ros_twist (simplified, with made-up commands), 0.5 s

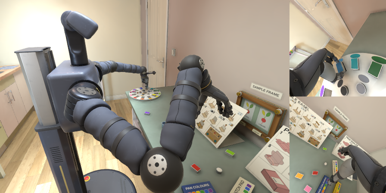R 521 -282 291, 0 0 -100, 100 0 0, 96, tips 15 -12 123, 21 106 124, 4 106 125, -13 107 122, -28 104 102. L 533 726 44, 0 0 -100, -40 -91 0, 21, tips 15 -21 124, 16 -69 125, 7 -44 63, -10 -43 56, -22 -42 51. Base. Camera 158 -736 604, 21 89 -41, 97 -24 -2

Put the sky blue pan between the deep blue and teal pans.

right_twist: {linear: {x: 0.000, y: 0.000, z: 0.000}, angular: {x: 0.00, y: 0.00, z: 0.00}}
right_gripper: {position: 0.096}
right_thumb: {thumb_x: 0.000, thumb_y: 0.000, thumb_z: 0.000}
right_index: {index_x: 0.000, index_y: 0.000, index_z: 0.000}
right_middle: {middle_x: 0.000, middle_y: 0.000, middle_z: 0.000}
right_ring: {ring_x: 0.000, ring_y: 0.000, ring_z: 0.000}
right_little: {little_x: 0.000, little_y: 0.000, little_z: 0.000}
left_twist: {linear: {x: 0.002, y: 0.005, z: -0.018}, angular: {x: 0.00, y: 0.00, z: 0.02}}
left_gripper: {position: 0.006}
left_thumb: {thumb_x: 0.000, thumb_y: 0.000, thumb_z: 0.000}
left_index: {index_x: 0.000, index_y: 0.000, index_z: 0.000}
left_middle: {middle_x: 0.000, middle_y: 0.000, middle_z: 0.000}
left_ring: {ring_x: 0.000, ring_y: 0.000, ring_z: 0.000}
left_little: {little_x: 0.000, little_y: 0.000, little_z: 0.000}
cmd_vel: {linear: {x: 0.000, y: 0.000}, angular: {z: 0.000}}
